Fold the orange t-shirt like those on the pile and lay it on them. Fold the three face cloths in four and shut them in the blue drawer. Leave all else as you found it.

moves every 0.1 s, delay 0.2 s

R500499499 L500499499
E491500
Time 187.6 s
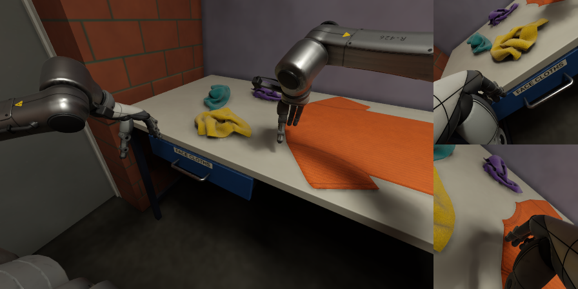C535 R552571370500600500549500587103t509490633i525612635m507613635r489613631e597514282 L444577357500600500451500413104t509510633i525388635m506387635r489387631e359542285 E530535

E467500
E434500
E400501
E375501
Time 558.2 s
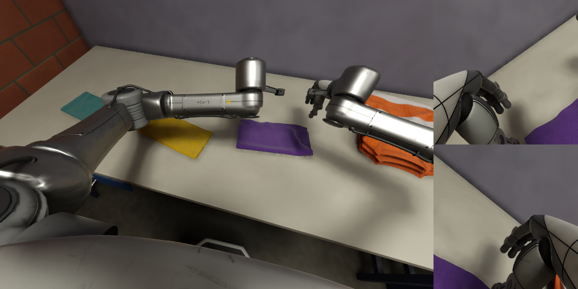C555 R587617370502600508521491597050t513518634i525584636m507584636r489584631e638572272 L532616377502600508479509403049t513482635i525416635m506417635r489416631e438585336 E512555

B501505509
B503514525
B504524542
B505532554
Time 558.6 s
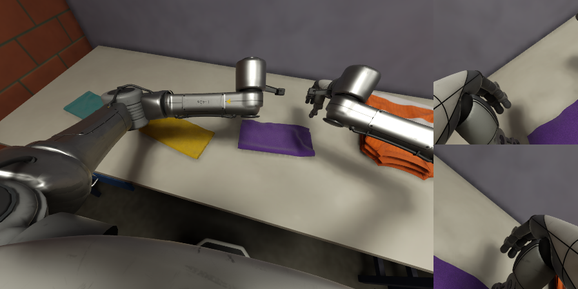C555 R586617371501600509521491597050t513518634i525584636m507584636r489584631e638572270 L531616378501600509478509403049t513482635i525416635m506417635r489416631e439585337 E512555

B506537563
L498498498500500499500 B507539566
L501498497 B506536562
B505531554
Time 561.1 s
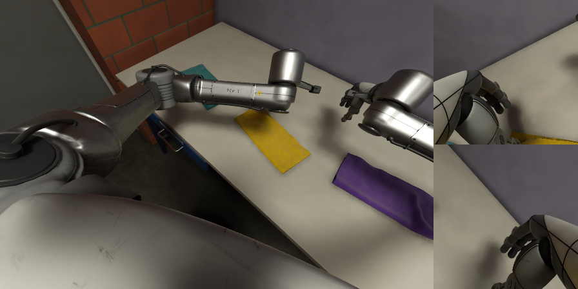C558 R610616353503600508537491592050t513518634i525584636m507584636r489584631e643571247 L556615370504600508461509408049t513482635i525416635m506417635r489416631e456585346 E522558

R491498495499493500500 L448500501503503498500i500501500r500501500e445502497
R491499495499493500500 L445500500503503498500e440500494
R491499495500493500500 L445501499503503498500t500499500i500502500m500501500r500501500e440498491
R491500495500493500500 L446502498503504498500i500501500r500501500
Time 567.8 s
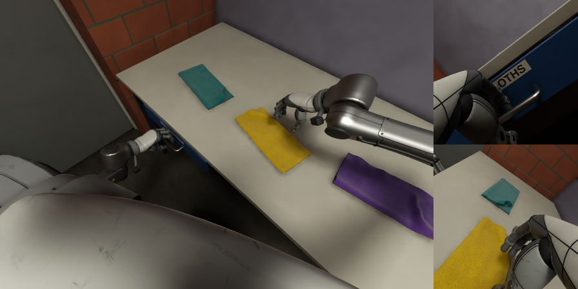C558 R561622347500600501447499585053t513516634i525586636m507586636r489586631e638569263 L443675359538585537440553440025t515470634i525429635m506429635r489428631e383619251 E522558

Lt501482494r500504500
Lt501481493i499511497m500506498
L500498500t500487495m500505499r500505500
L501497500t501483493i499508497m500505499
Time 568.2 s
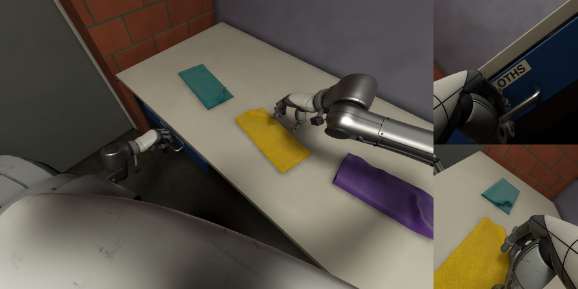C558 R561622347500600501447499585053t513516634i525586636m507586636r489586631e638569263 L443675359538585537440553440002t518455630i524439633m506434633r489431631e382619251 E522558

Lt500484493m500503499
Lt501481492i498511497m500505499r500504500
Lt501481491i499511496r500505500
Lt501480491i499512496m500504500
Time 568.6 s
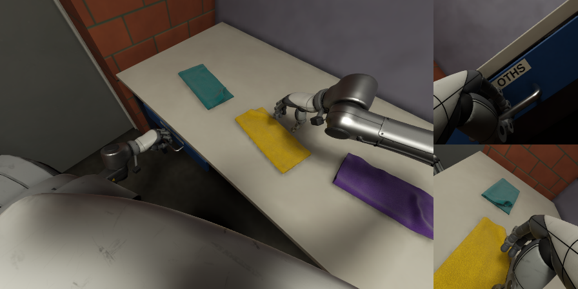C558 R561622347500600501447499585053t513516634i525586636m507586636r489586631e638569263 L444676359538585537440553440000t518453630i524441633m506440632r489436631e383619251 E522558

Lt501479490i499513494m500504499r500504500
L502496500t501479490i498513495
Lt502478490i497514495m500503499r500503500
Lt502478489
Lt502477489
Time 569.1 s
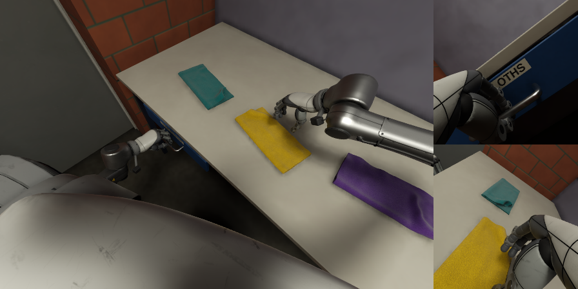C558 R561622347500600501447499585053t513516634i525586636m507586636r489586631e638569263 L444676359538585537440553440000t518452631i524442634m506444632r489441632e383619251 E522558

Lt502476488i498514493m500503499r500505498
Lt502476488
Lt502476488i499515493
Lt502475488i499514494m499504499
L500496499t502475488
L499496498t502475487r500503499
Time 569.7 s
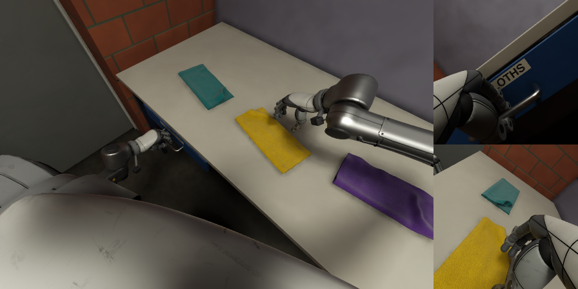C558 R561622347500600501447499585053t513516634i525586636m507586636r489586631e638569263 L444676359538585537440553440000t518452631i525443634m506445632r489443631e383619251 E522558

L497496496t502475487i498515493
L494496493t502475487
L492496491t502475487m500504498
L491496489t502475487
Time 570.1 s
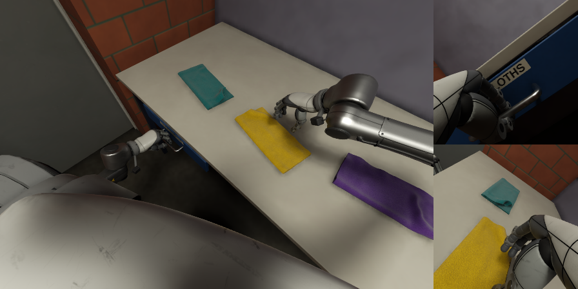C558 R561623347500600501447499585053t513516634i525586636m507586636r489586631e638569262 L442676358538585537440553440000t518452631i524442634m505445633r489442632e382619249 E522558

L491496489t502475487
L491496489t502475487
L491496490t502475487
L491496490t502475487
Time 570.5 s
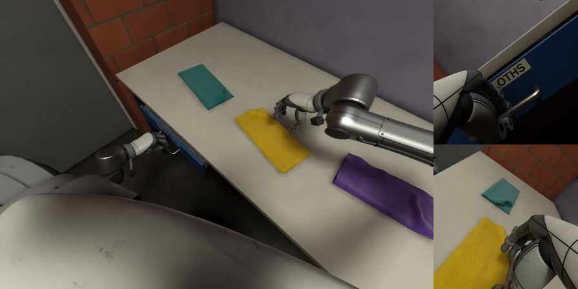C558 R561622347500600501447499585053t513516634i525586636m507586636r489586631e638569262 L439676355538585537440553440000t518452631i524442634m506445633r489442632e381618246 E522558

L491496490t502475487i497516493
L492496491t502475487
L494496493t502475487
Lt502474487
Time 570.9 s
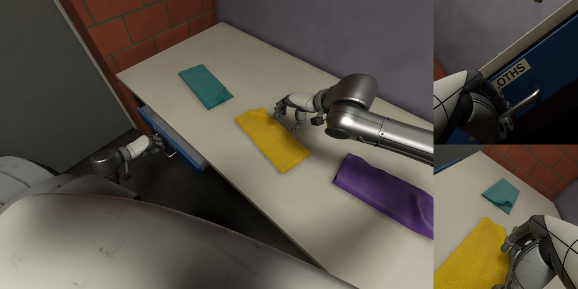C558 R561622347500600501447499585053t513516634i525586636m507586636r489586631e638569262 L436676351538585537440553440000t518452631i524442634m506445633r489442632e381616242 E522558

Lt502474487
Lt502474487
Lt502474486
L499496498t502474486
L496497495t502474486
L492497491t502474486e501499492
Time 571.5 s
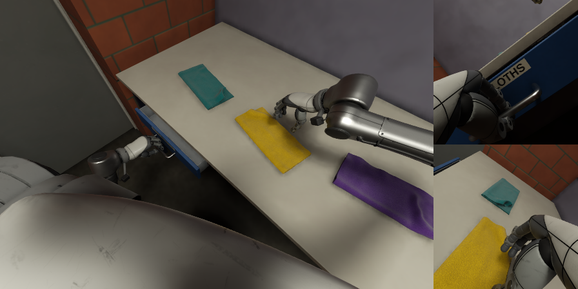C558 R561622347500600501447499585053t513516634i525586636m507586636r489586631e638569263 L435676351538585537440553440000t518451631i523442634m506445633r489442632e380616242 E522558

L487498486t502474486i498517492
L484499483t502474486
L482498481t502474486
L482498481t501474486
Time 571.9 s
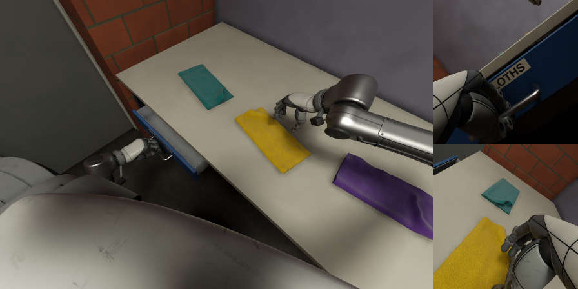C558 R561623347500600501447499585053t513516634i525586636m507586636r489586631e638569263 L430676346538585537440553441000t519451631i524441635m506445633r489442632e381615237 E522558

L483498481t501474486
L483498482t501474486
L483498481t501474486i497518492
L483498481t501474486
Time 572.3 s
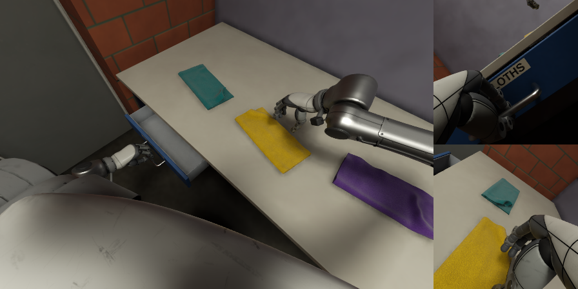C558 R561623347500600501447499585053t513516634i525586636m507586636r489586631e638569263 L423676339538585537440553441000t519451631i524441635m506445633r489442632e380613231 E522558

L482498481t501474486
L482498482t501474486
L482498482t501474486
L483498482t501475486
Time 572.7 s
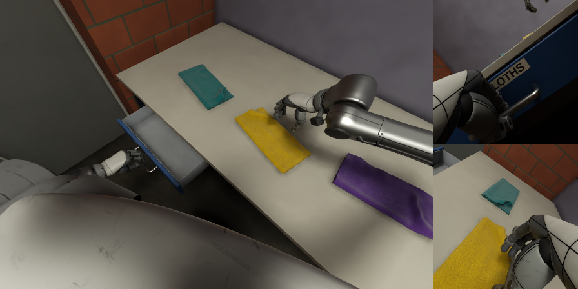C558 R561623347500600501447499585053t513516634i525586636m507586636r489586631e638569263 L415676332538585537440553441000t519450631i521441635m506445633r489442632e379610225 E522558

L482498481t501475486
L482498481t501475486
L482498481t500475486
L482498481t500475486
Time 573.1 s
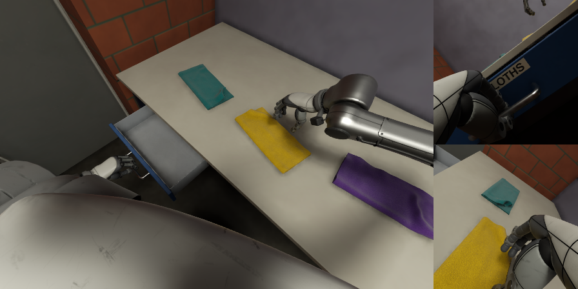C558 R561623347500600501447499585053t513516634i525586636m507586636r489586631e638569263 L409676325538585537440553441000t519450631i521441635m506445633r489442632e378607220 E522558

L482498481t500475486e501495489
L483498482t500475486
L486498485t500475486
L490498489t500475486
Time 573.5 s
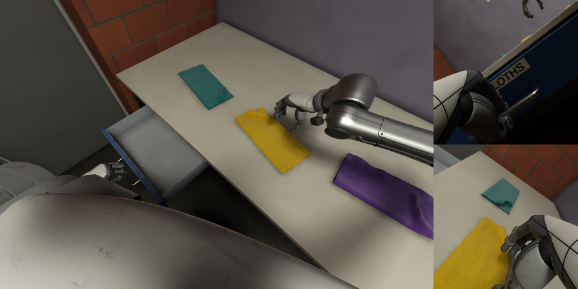C558 R561623347500600501447499585053t513516634i525586636m507586636r489586631e638569263 L402676319538585537440553441000t519450631i521441635m506445633r489442632e379604216 E522558

L494498493t499475486
Lt499475486
Lt499475486
Lt502477488
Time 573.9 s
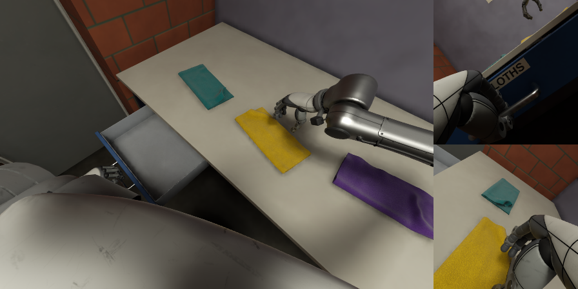C558 R561623347500600501447499585053t513516634i525586636m507586636r489586631e638569263 L399676316538585537440553441000t519450631i521441635m506445633r489442632e379603214 E522558

R500500499t500499500i500501500m500501500r500501500 Lt502477488
R498504500t500498500 Lt502477488
R496509501t500499500 Lt502477488
R494515502t500497500i500503500m500503500r500503500 Lt502477488
R493519502t500499500i500501500m500501500r500501500 Lt502477488
R492519502501499501500t499496500i500504500m500504500r500504500 Lt502477488
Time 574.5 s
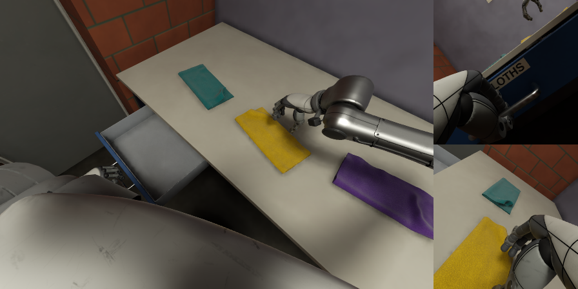C558 R560625348500600501447499585055t513515634i525587636m507587636r489587631e636572264 L400676316538585537440553441000t519450631i521441635m506445633r489442632e379603214 E522558

R493518502t500499500i500501500m500501500r500501500 Lt502477488
R494517501t499496500i500504500m500504500r500504500 Lt502477488
R496516501t500498500i500501500m500501500r500501500 Lt502477488
R497514500t499495500i500505500m500505500r500505500 Lt502477488
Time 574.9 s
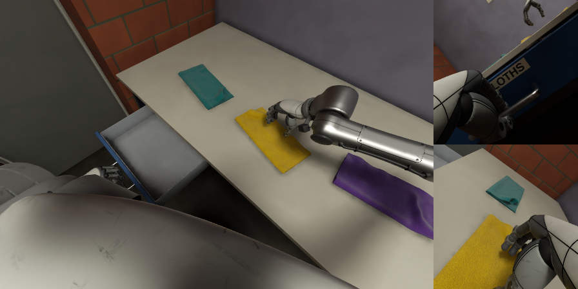C558 R556634349499600501446498584061t512512634i525590636m507590636r489590631e633578265 L399676316538585537440553441000t519450631i521441635m506445633r489442632e379603214 E522558

R499513499 Lt502477488
R500512499i500503500r500503500 Lt502477488
R500511499 Lt502477488
R501510499 Lt502477488
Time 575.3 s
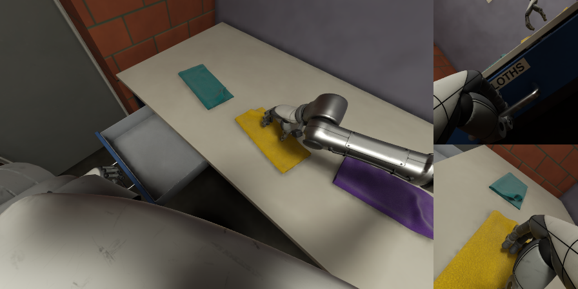C558 R555640350499600501446498584071t511507634i525594636m507595636r489595631e631583265 L400676316538585537440553441000t519450631i521441635m506445633r489442632e379603214 E522558

R501508498 Lt502477488
R500505498 Lt502477488
R500503499m500499500r500499500 Lt502477488
Rt500506500i500496500m500497500r500495500 Lt502477488
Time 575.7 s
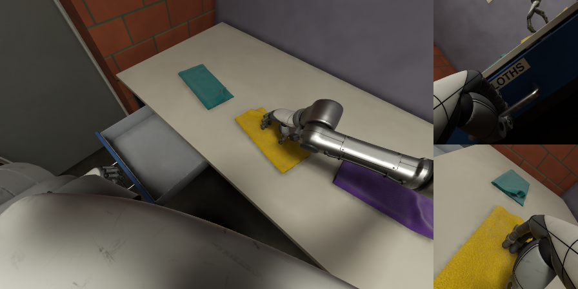C558 R555645350499600501446498584071t511507634i525595636m507595636r489595631e630585264 L400676316538585537440553441000t519450631i521441635m506445633r489442632e379603214 E522558

R501501499t500513499i499493500m500496499 Lt502477488
Rt501516499i499491500m500495499r500496500 Lt502477488
Rt500512499i500492499m500494499r500495500 Lt502477488
Rt500506499m500495500r500494500 Lt502477488
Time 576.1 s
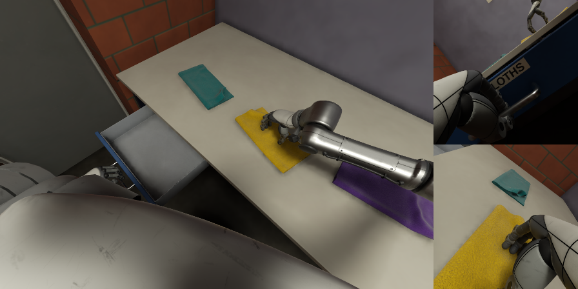C558 R555645350499600502446498584058t513516634i524589636m507591635r489591631e630585264 L400676316538585537440553441000t519450631i521441635m506445633r489442632e379603214 E522558

Rt499500500i500499500m500498500r500497500 Lt502477488
Rt498493501i500504501m500502501r500503500 Lt502477488
Rt498490501i500507501m500505501r500507500 Lt502477488i500519491
Rt498490500i500507500m500505501 Lt502477488
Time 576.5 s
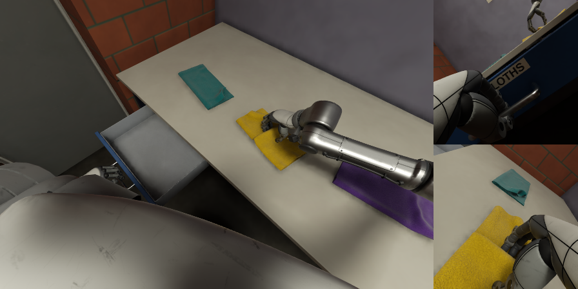C558 R555645350499600502446498584049t514520634i524585635m507587635r489586631e630585264 L400676316538585537440553441000t519450631i521441635m506445633r489442632e379603214 E522558

Rt499491499i500506499m500504500 Lt502477488i501520491
Rt499493499m500503500 Lt502477488i503518492
Ri501503500 Lt502477488
R501500498t500501500i501499500m500499500r500499500 Lt502477488
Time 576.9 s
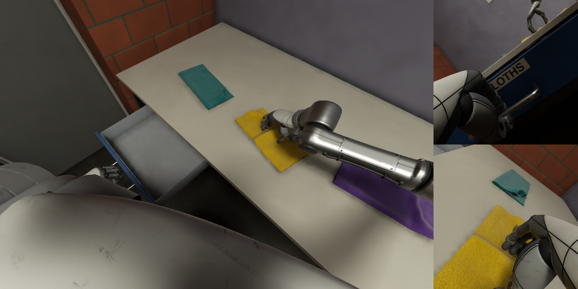C558 R555645350499600502446498584066t512510634i524592635m507592635r489593631e630585264 L400676316538585537440553441000t519450631i521441635m505445633r489442632e379603214 E522558

Rt500506501i500497501m500499500r500496500 Lt502477488i497518492
Rt501515500i499492500m500496500r500495500 Lt503477488
Rt501523498i499488499m500494499 Lt502477488
Rt502527495i499485498m500491499r500497500 Lt502477488
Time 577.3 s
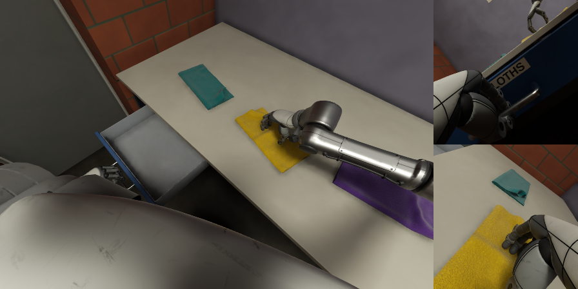C558 R555645350499600502446498584065t512510634i525592636m507592635r489590631e630585264 L400676316538585537440553440000t519450631i521441635m506445633r489442632e379603214 E522558

R501500499t501522495i499485498m500490499r500494500 Lt502477488
Rt500510498i500491499r500493500 Lt502477488
Rt498498501i500498500m500497500r500496500 Lt502477488
Rt496486504i501506502m500502501r500501500 Lt502477488
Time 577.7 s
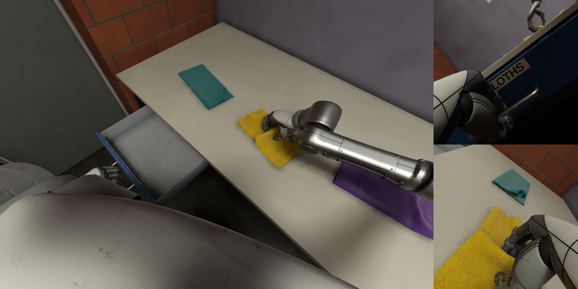C558 R555645350499600502446498584022t517539630i524574634m507581634r489583631e630585264 L400676316538585537440553441000t519450631i518441635m505445633r489442632e379603214 E522558

Rt496480503i501510501m500505501r500504500 Lt502477488
Rt497481502i501510501m500505501 Lt502477488
Rt498485501i501508501m500504501 Lt502477488
Rt498490501i500505501 Lt502477488
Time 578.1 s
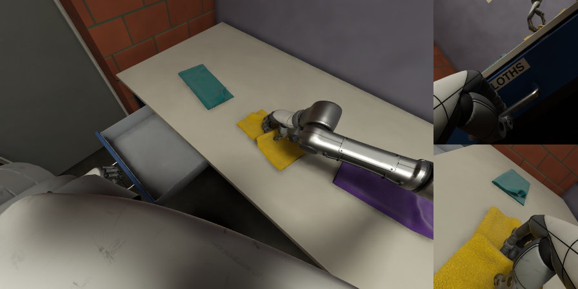C558 R555645350499600502446498584042t514524633i525581635m507583635r489584631e630585264 L400676316538585537440553441000t519450631i518441635m505445633r489442632e379603214 E522558

Rt499493500i500504500 Lt502477488
Rt500501500i500500499m500499500r500498500 Lt502477488
Rt500505500i500498500r500496500 Lt502477488
Rt501518498i499491499m500495499r500495500 Lt502477488
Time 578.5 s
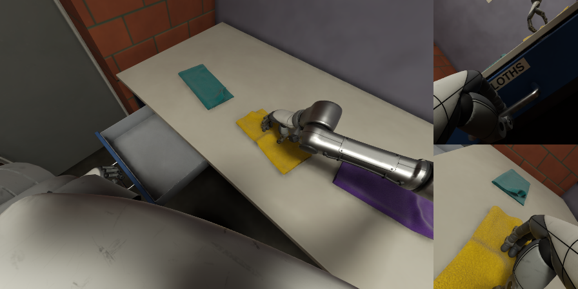C558 R555645350499600502446498584056t513514634i525586635m507585635r489585631e630585264 L400676316538585537440553441000t519450631i518441635m505445633r489442632e379603214 E522558

Rt502529494i499484498m500492498 Lt502477488
Rt503534490i499481496m500489497r500496500 Lt502477488
Rt501522493i499486497m500490498r500494500 Lt502477488
Rt499505500i500494500m500494500r500492500 Lt502477488
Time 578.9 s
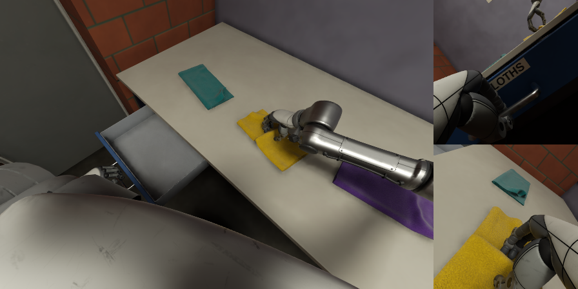C558 R555645350499600501446498584018t517540629i524572633m507577633r489580631e630585264 L400676316538585537440553441000t519450631i518441635m505445633r489442632e379603214 E522558

Rt497495503i500499501m500497501r500493500 Lt502477488
Rt497494503r500495500 Lt502477488
Rt497493503i500501501m500500501r500498500 Lt502477488
Rt497489503i501505501m500502501r500502500 Lt502477488
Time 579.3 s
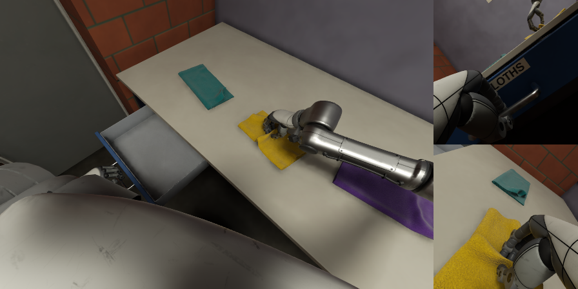C558 R555645350499600502446498584012t517541630i524568634m507572634r489571632e630585264 L400676316538585537440553441000t519450631i518441635m505445633r489442632e379603214 E522558

Rt498487503i501507501m500504501r500505500 Lt502477488
Rt498488502 Lt502477488
Rt498491501i500505501m500503501 Lt502477488
Rt499497501i500502501m500500501r500499500 Lt502477488
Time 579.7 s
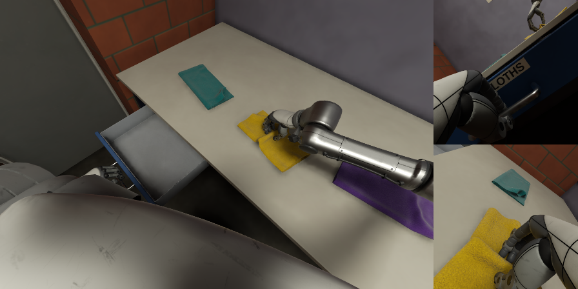C558 R555645350499600502446498584029t515529634i525574635m507575635r489575632e630585264 L400676316538585537440553441000t519450631i518441635m505445633r489442632e379603214 E522558

Rt500503500r500496500 Lt502477488
Rt501512498i500495499m500498499 Lt502477488
Rt502520495i499490498m500495498r500496500 Lt502477488
Rt502523493i499488497m500493498 Lt502477488
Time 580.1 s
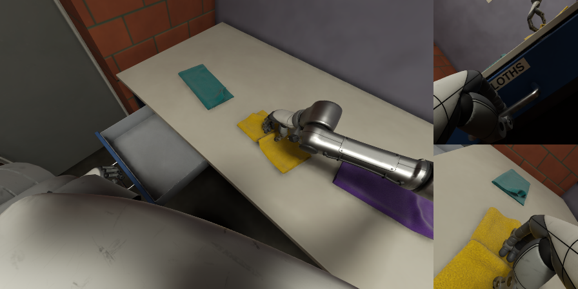C558 R555645350499600502446498584024t516533633i525573635m507574635r489572632e630585264 L400676316538585537440553441000t519450631i518441635m505445633r489442632e379603214 E522558

Rt502522492i499487496m500492498r500498500 Lt502477488
Rt501518493i499488496m500493498r500497500 Lt502477488
Rt501516493i499488496m499494498 Lt502477488
Rt501516493i499487496m499494499r500497500 Lt502477488
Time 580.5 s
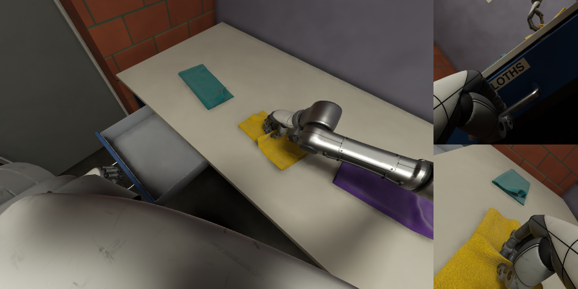C558 R555645350499600502446498584004t518547630i524567634m507568633r489569632e630585264 L400676316538585537440553441000t519450631i518441635m505445633r489442632e379603214 E522558

Rt501518492i498485495m500493498r500497500 Lt502477488
Rt501518492m500493498 Lt502477488
Rt501519491i498484495m500493498r500497500 Lt502477488
Rt501519491m500492498 Lt502477488
Rt501520490i499483494 Lt502477488
Rt502521490m500492497r500498500 Lt502477488
Rt502521490i499483494 Lt502477488
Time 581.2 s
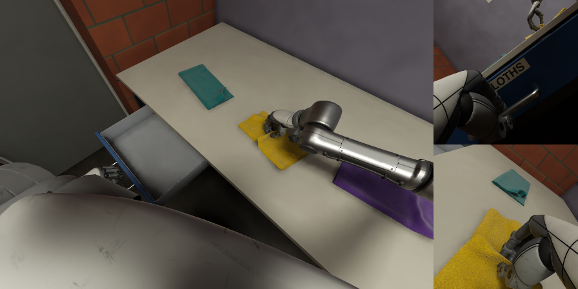C558 R555645350499600502446498584002t518547630i525567635m507566634r489563632e630585264 L400676316538585537440553441000t519450631i518441635m505445633r489442632e379603214 E522558

Rt502521490m499492497 Lt502477488
Rt502521490i498482494 Lt502477488
Rt502521490m499491497r500498499 Lt502477488
Rt502522490 Lt502477488
Rt502522490i497482493 Lt502477488
Rt502523489i497481492m500490496r500498500 Lt502477488
Rt502523488 Lt502477488
Rt502523488 Lt502477488
Rt502523488 Lt502477488
Rt502523488 Lt502477488
R501498499t502523488 Lt502477488
R501495499t502523488 Lt502477488
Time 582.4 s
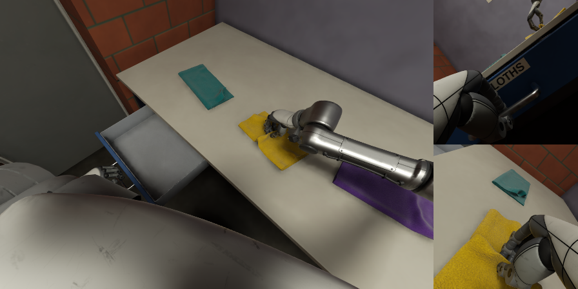C558 R555645350499600502446498584002t518548631i524566635m507565635r489561632e630585264 L400676316538585537440553441000t519450631i518441635m505445633r489442632e379603214 E522558

R500492499t502523488 Lt502477488
R500489499t502523488 Lt502477488
R500487499t502523488 Lt502477488
R500487498t502523488 Lt502477488
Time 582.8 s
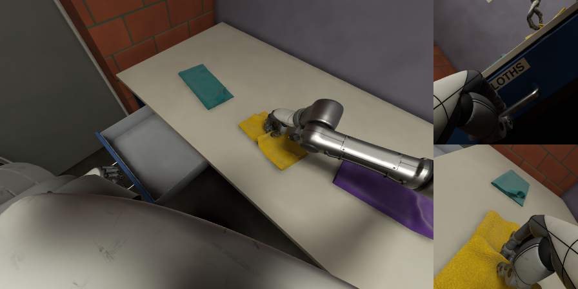C558 R555642350499600502446498584002t518548631i524566635m507565635r489561632e631584265 L399676316538585537440553441000t519450631i518441635m505445633r489442632e379603214 E522558

R500487498t502523488 Lt502477488
R501487499t502523488 Lt502477488
R501487499t502523488 Lt502477488
R500487499t502523488 Lt502477488
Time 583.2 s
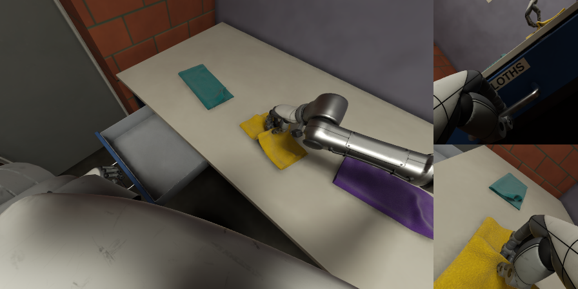C558 R555637350499600502446498584002t518548631i524566635m507565635r489561632e632581265 L399676316538585537440553440000t519450631i518441635m505445633r489442632e379603214 E522558

R500490499t502523488 Lt502477488
R501493499t502523488 Lt502477488
R501495499t502523488 Lt502477488
Rt502523488 Lt502477488
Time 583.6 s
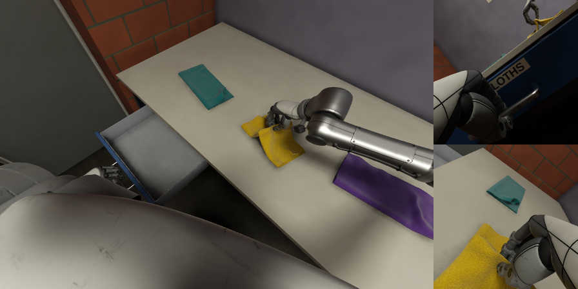C558 R555633350499600502446498584002t518548631i524566635m507565635r489561632e632579266 L400676316538585537440553440000t519450631i518441635m505445633r489442632e379603214 E522558

Rt502523488 Lt502477488
Rt502523488 Lt502477488
Rt502523488 Lt502477488
Rt502523488 Lt502477488
R500496498t502523488 Lt502477488
R500491498500500499500t502523488e502489504 Lt502477488
R500485499t502523488e502487505 Lt502477488
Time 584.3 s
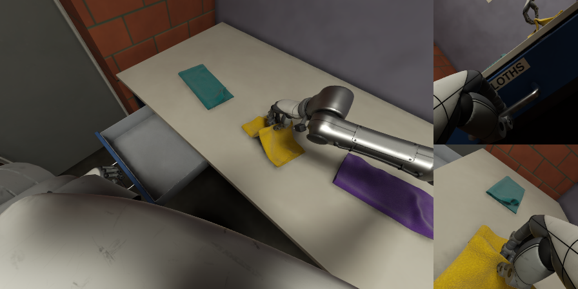C558 R555632350499600501446498584002t518548631i524566635m507565635r489561632e632578266 L399676316538585537440553440000t519450631i518441635m505445633r489442632e379603214 E522558

R500481499499499500500t502523488 Lt502477488
R500480498t502523488 Lt502477488
R500480499500499500500t502523488 Lt502477488
R499481499500499499500t502523488 Lt502477488
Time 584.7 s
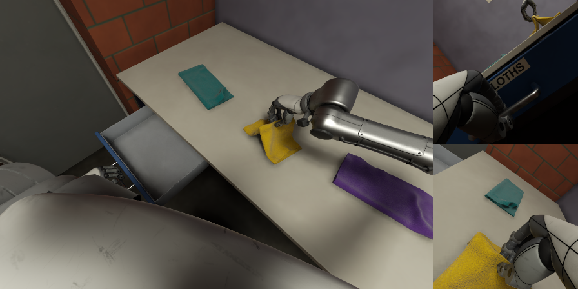C558 R555626350499600501445499584002t518548631i524566635m507565635r489561632e634572268 L399676316538585537440553440000t519450631i518441635m505445633r489442632e379603214 E522558

R499481498499499499500t502523488 Lt502477488
R498482498499498500500t502523488 Lt502477488
R497482498t502523488 Lt502477488
R494483498500498500500t502523488 Lt502477488
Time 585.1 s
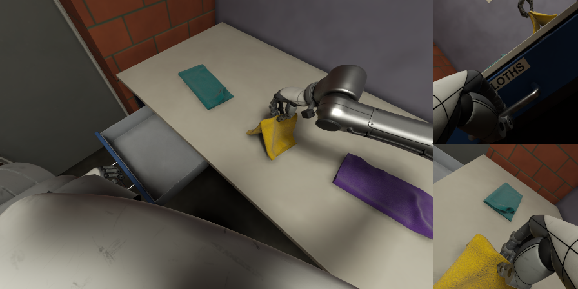C558 R554617350500600500443500582002t518548631i524566635m507565635r489561631e634567269 L399676316538585537440553440000t519450631i518441635m505445633r489442632e379603214 E522558

R491484498500497500500t502523488 Lt502477488
R487485497500497500500t502523488 Lt502477488
R486485497500497500500t502523488 Lt502477488
R487487497500497500500t502523488 Lt502477488
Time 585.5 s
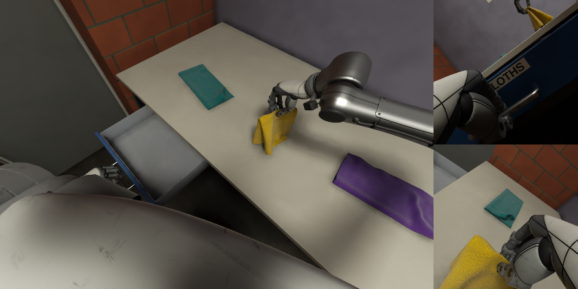C558 R549611349500600500440500580002t518548631i523566635m507565635r489561631e633563272 L399676316538585537440553440000t519450631i518441635m505445633r489442632e379603214 E522558

R490491498t502523488 Lt502477488
R495494498t502523488 Lt502477488
Rt502523488 Lt502477488
Rt502523488 Lt502477488
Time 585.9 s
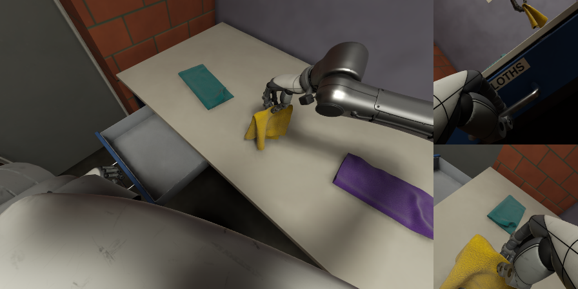C558 R546608349501600500438500579002t518548631i523566635m507565635r489561631e632561275 L400676316538585537440553440000t519450631i518441635m505445633r489442632e379603214 E522558

Rt502523488 Lt502477488
Rt502523488 Lt502477488
Rt502523488 Lt502477488
Rt502523488 Lt502477488
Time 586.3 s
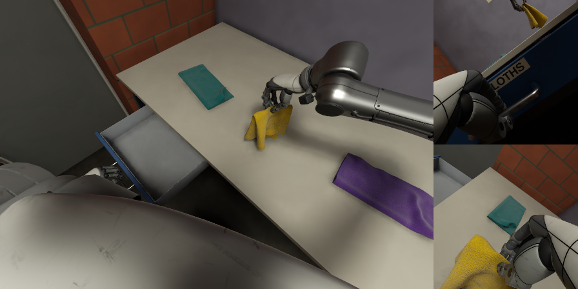C558 R546608349500600500438500579002t518548631i523566635m507565635r489561631e632561275 L400676316538585537440553440000t519450631i518441635m505445633r489442632e379603214 E522558

Rt502523488 Lt502477488
Rt502523488 Lt502477488
Rt502523488 Lt502477488
R500498498t502523488 Lt502477488
